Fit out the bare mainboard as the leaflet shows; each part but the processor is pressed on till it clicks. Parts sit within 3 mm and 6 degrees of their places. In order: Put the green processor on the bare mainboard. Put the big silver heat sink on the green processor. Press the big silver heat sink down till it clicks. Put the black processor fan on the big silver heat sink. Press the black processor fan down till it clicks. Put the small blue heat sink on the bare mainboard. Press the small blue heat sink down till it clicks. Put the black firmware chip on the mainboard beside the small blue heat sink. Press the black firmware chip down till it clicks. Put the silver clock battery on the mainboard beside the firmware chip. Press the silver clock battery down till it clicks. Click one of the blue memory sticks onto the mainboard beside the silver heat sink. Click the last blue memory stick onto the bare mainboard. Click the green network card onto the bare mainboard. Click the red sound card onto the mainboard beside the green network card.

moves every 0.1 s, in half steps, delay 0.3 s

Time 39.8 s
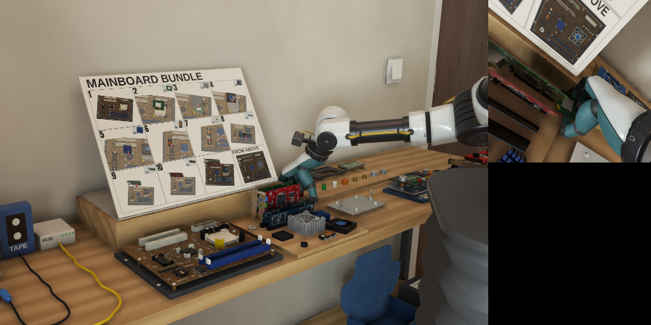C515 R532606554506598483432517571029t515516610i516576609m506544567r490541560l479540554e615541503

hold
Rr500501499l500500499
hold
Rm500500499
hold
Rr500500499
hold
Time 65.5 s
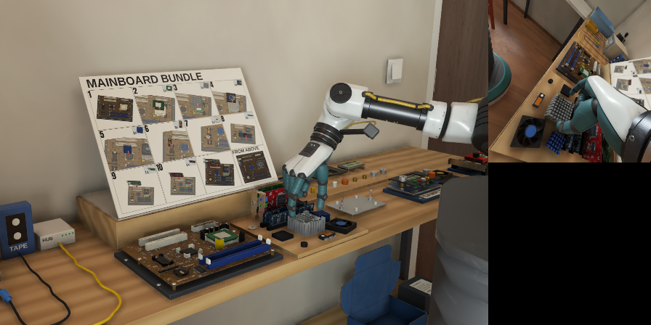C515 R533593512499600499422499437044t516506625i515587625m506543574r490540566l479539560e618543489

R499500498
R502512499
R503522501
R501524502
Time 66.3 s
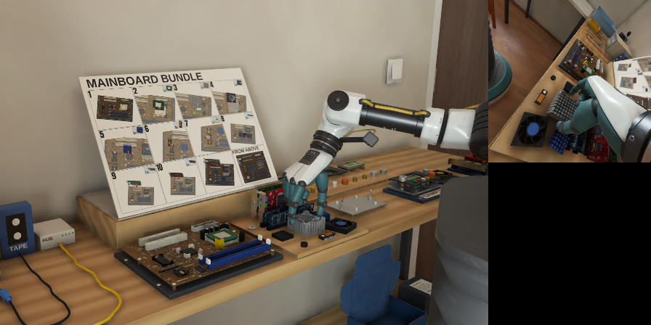C515 R533598512499600499422499437044t516506625i515587625m506543574r490540566l479539560e617546487

hold
hold
R501498497t499504500i500494500
hold
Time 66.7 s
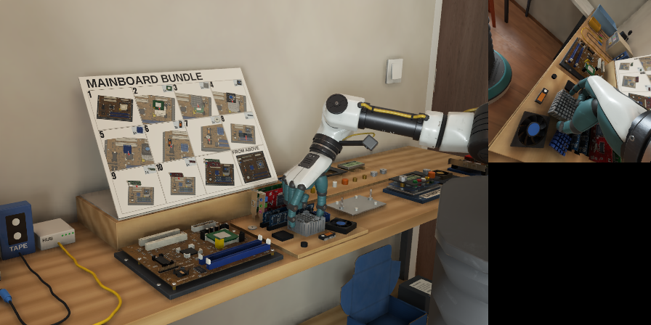C515 R533598512499600500422499437044t516506625i515587625m506543574r490540566l479539560e616547486

hold
Rt500503500i500495500
Rt500503500i500495500
Rt500503500i501500500
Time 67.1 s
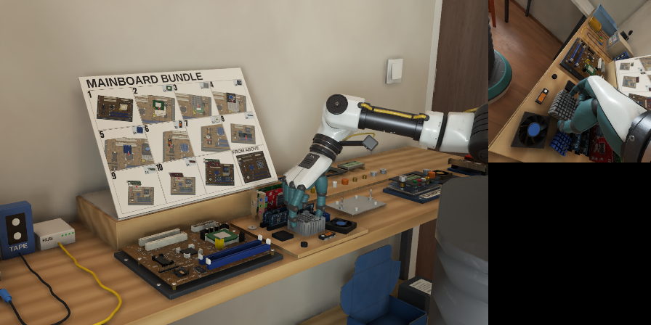C515 R533599512499600500422499437037t515510625i515581625m506543574r490540566l479539560e616547486

Rt500503500i500501500
Rt501504500i501494500m500500499l500500499
Rt501511499i501486499m500500497r500500497l500500497
Rt502517498i502481497
R499488498t501517498m500500497r500500497
R499476498t501519497i502482497m500500497r500500497l501501498
R494456496m500500497l501501498
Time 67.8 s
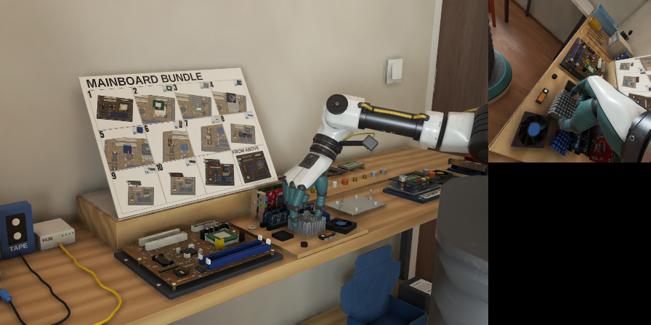C515 R533599512499600500422499437034t515512625i515578625m506544572r490540564l479539558e616547486

R487438492m500500497r500500497l501501498
R460434478i501482497m500500497r500500497l500500498
R427446462
R399466449t501518498m500500497r500501497l500500498
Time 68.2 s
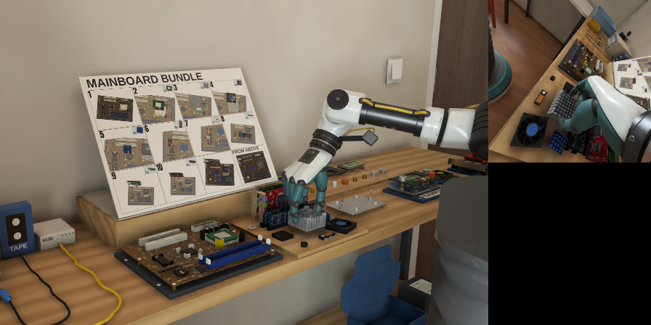C515 R532593512499600500422499437033t515513624i516578625m506544569r490540561l479540555e617544489

R384480444
R384494444
R387500445500502500500m500501498r499501499l500501499
R401506450
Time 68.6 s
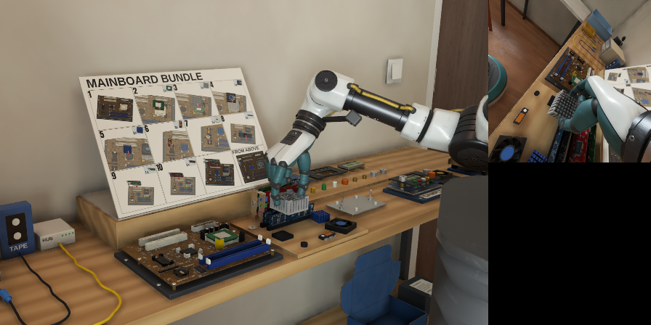C515 R517584504499600500422499437033t515513624i515578625m506544566r491541558l479540553e597553481

R422510460500500500500
R448514472r500501499l500501499
R473518484
R494516494
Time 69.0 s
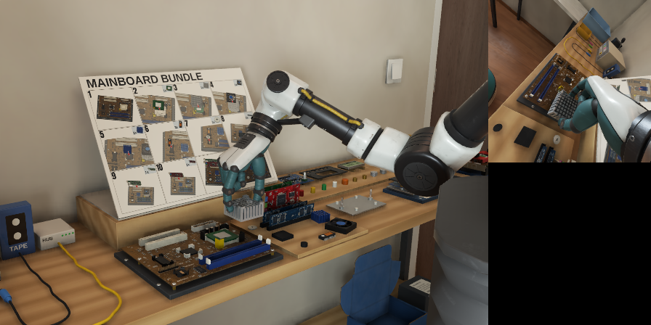C515 R495585494500600499422499438034t515513624i515578625m506545563r490542557l479541552e573556468

R499506496
hold
R501496497
hold
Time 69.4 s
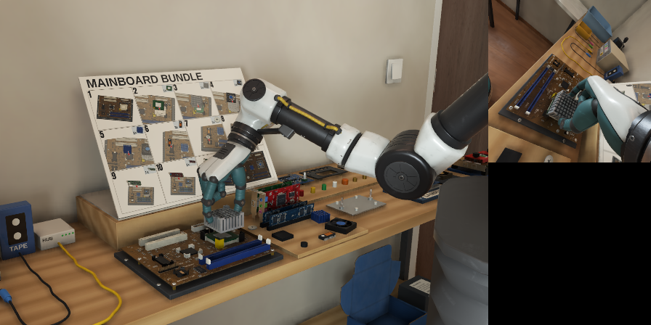C515 R489589492500600499422499438034t515513624i515578625m506545563r490542556l478542551e570556465

R501496497
R499498496
R496502495503498501500
R496504495
R499502496
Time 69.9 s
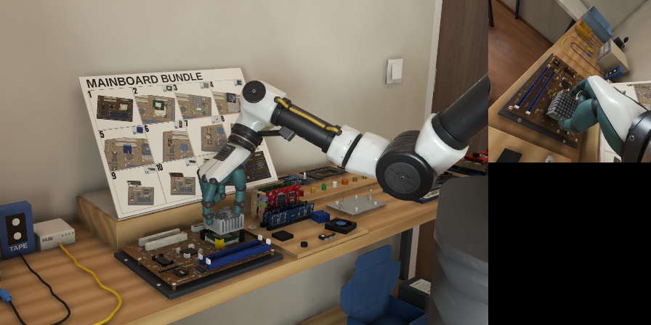C515 R489590492499600499422499438034t515513624i515578625m506545563r490542556l478542551e570556465

R501502497
R501506497
R501508497t500518497r500501500
R501504497
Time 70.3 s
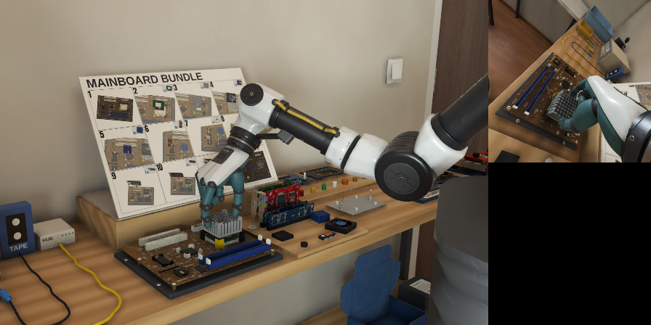C515 R488591491499600500422499437034t515513624i515578625m506545563r490542556l478542551e569556464

hold
R501498497
hold
hold
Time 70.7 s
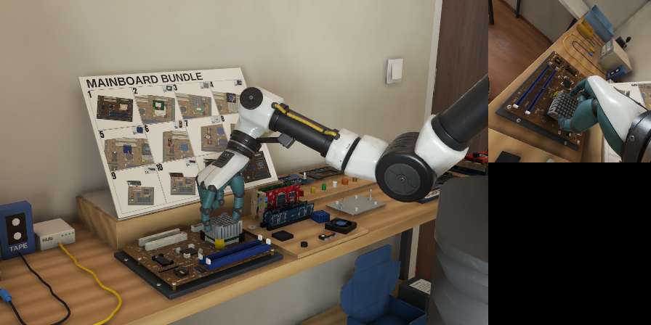C515 R488593491499600500422499437034t515513624i515578625m506545563r490543556l478542551e569556464

hold
Rt500509499i501491499
Rt501500500i500499500
Rt500498500i500502500
Rt500496500i500504500
Rt500496500i500506500m500499503r500499502l500499501
Rm500500506r500500504l501498505
Rt500499500m500498507r500499505l500499503
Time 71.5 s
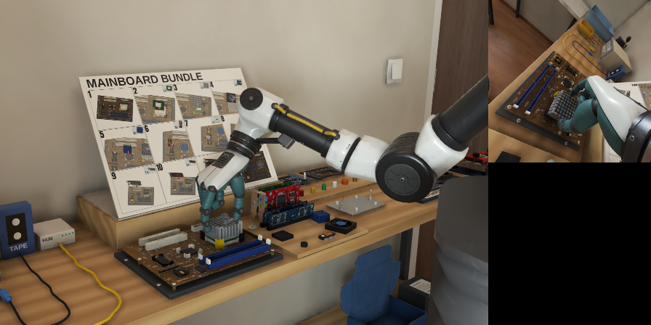C515 R488593491499600500422499437038t515510624i515580625m506545563r490543556l478542551e569556464

Rt500501500m500500506r500499503l500498506
R501492497m500500505r500497504l500499504
R501482497
R502474499m500500502r500498503
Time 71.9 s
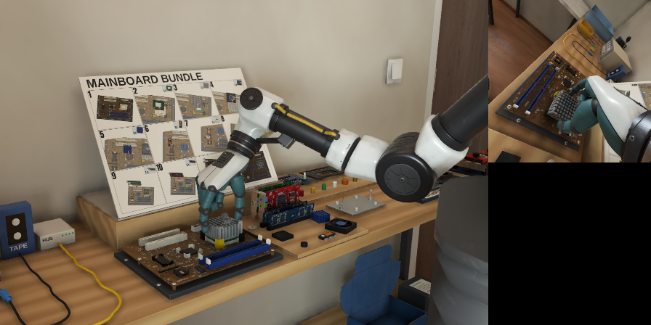C515 R488593491499600500422499437042t515507624i515585625m506543570r490542561l478540555e569556464

R504474501m500500501r500500502l501500501
R513480508499500503500m500500501
R528486518495500504500r500501501
R537494525493500505500r500501501l500500501
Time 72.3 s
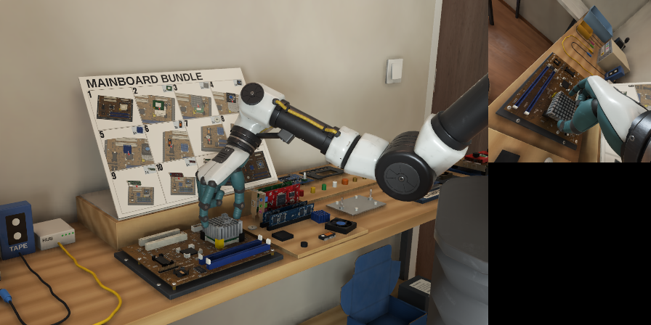C515 R489589492499600500422499437041t515508624i515585625m506544573r490539564l478539558e569556464

R537498527494500506500
R529502522
R517506511499500503500
R507510502
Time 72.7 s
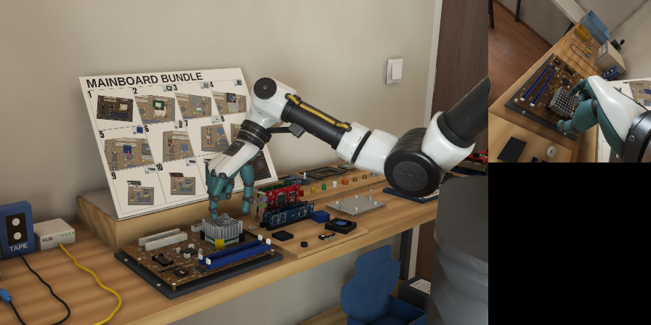C515 R495588496496600497423494437041t515508624i515585625m506544574r490540566l479539560e577555470

R503512497
R501512497
R501516497
R504522499499500498500
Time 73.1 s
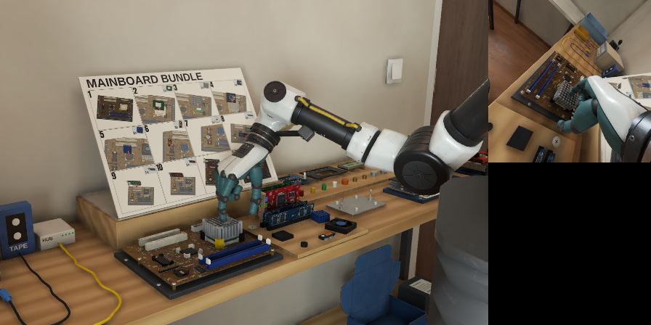C515 R497590498494600496423493437041t515508624i515585625m506544574r490541566l479539560e580556472

R504528499
R504532499
R502536499i500499501
R502538499
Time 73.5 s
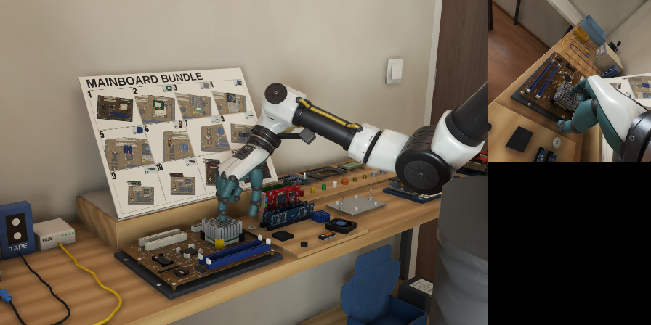C515 R497591498492600495423490437041t515508624i515585625m506544574r490541566l479539560e580555472

R502538499
hold
hold
R516498503504500494500t500501500i500499501
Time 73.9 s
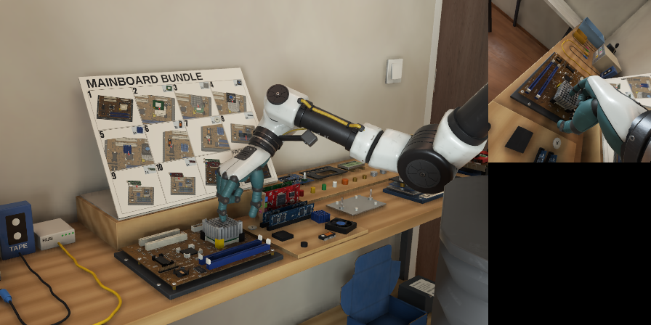C515 R497591498490599493424488437041t515508624i515585625m506544574r490541566l479539560e580555473

R533462509503498497500
R569454520503492497500i501496501
R606468528505488496500i500499500
R630496532506484494500
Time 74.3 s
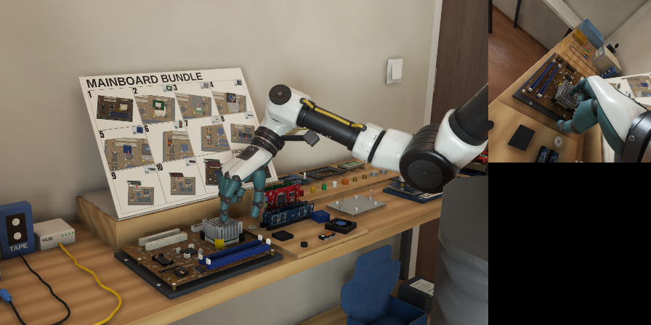C515 R499589499490599493424488436040t515509624i515585626m506544574r490541566l479539560e584555475

R633506533506484494500
R629514535506484492500
R625516534504484492500
R618522532504484494500
